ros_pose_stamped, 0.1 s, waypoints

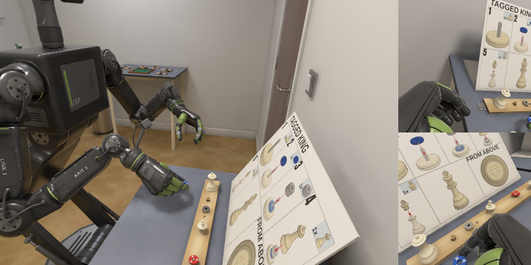R 480 -139 46, 59 49 -64, 63 -77 0, 7, tips 16 31 125, 16 62 126, 7 44 66, -10 41 59, -22 41 54. L 447 59 97, 7 -78 -62, -100 -9 0, 42, tips 15 -19 124, 21 -75 125, 4 -75 125, -12 -76 122, -28 -78 109. Base. Camera 627 -681 481, -17 89 -43, 98 20 2
right_pose: {position: {x: 0.4798, y: -0.1387, z: 0.0458}, orientation: {x: -0.853, y: -0.306, z: -0.399, w: 0.142}}
right_gripper: {position: 0.0070}
right_thumb: {thumb_x: 0.0158, thumb_y: 0.0311, thumb_z: 0.1246}
right_index: {index_x: 0.0156, index_y: 0.0622, index_z: 0.1260}
right_middle: {middle_x: 0.0066, middle_y: 0.0440, middle_z: 0.0663}
right_ring: {ring_x: -0.0101, ring_y: 0.0414, ring_z: 0.0590}
right_little: {little_x: -0.0218, little_y: 0.0408, little_z: 0.0535}
left_pose: {position: {x: 0.4467, y: 0.0591, z: 0.0966}, orientation: {x: 0.663, y: -0.607, z: 0.322, w: 0.297}}
left_gripper: {position: 0.0416}
left_thumb: {thumb_x: 0.0152, thumb_y: -0.0187, thumb_z: 0.1243}
left_index: {index_x: 0.0210, index_y: -0.0751, index_z: 0.1253}
left_middle: {middle_x: 0.0041, middle_y: -0.0753, middle_z: 0.1253}
left_ring: {ring_x: -0.0124, ring_y: -0.0760, ring_z: 0.1218}
left_little: {little_x: -0.0277, little_y: -0.0776, little_z: 0.1093}
base: {forward: 0.0000, left: 0.0000, turn_left: 0.000}

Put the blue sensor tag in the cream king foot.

right_pose: {position: {x: 0.4690, y: -0.1344, z: 0.0473}, orientation: {x: -0.853, y: -0.306, z: -0.398, w: 0.143}}
right_gripper: {position: 0.0000}
right_thumb: {thumb_x: 0.0160, thumb_y: 0.0362, thumb_z: 0.1235}
right_index: {index_x: 0.0156, index_y: 0.0562, index_z: 0.1245}
right_middle: {middle_x: 0.0065, middle_y: 0.0444, middle_z: 0.0660}
right_ring: {ring_x: -0.0101, ring_y: 0.0417, ring_z: 0.0587}
right_little: {little_x: -0.0214, little_y: 0.0406, little_z: 0.0534}
left_pose: {position: {x: 0.4471, y: 0.0585, z: 0.0959}, orientation: {x: 0.663, y: -0.605, z: 0.325, w: 0.297}}
left_gripper: {position: 0.0418}
left_thumb: {thumb_x: 0.0154, thumb_y: -0.0182, thumb_z: 0.1244}
left_index: {index_x: 0.0209, index_y: -0.0756, index_z: 0.1252}
left_middle: {middle_x: 0.0041, middle_y: -0.0748, middle_z: 0.1252}
left_ring: {ring_x: -0.0125, ring_y: -0.0767, ring_z: 0.1217}
left_little: {little_x: -0.0277, little_y: -0.0775, little_z: 0.1093}
base: {forward: -0.0001, left: 0.0001, turn_left: 0.000}
